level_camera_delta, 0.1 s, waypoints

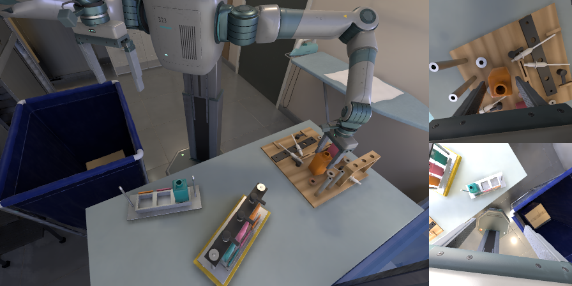R -287 318 538, 0 100 0, -95 0 30, 128. L 500 682 532, 0 100 0, -22 0 98, 80. Base. Camera 789, 1 74 67, 100 -1 0

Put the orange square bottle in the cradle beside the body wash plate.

R499500500500500500500 L500501500500500500469 B500500500
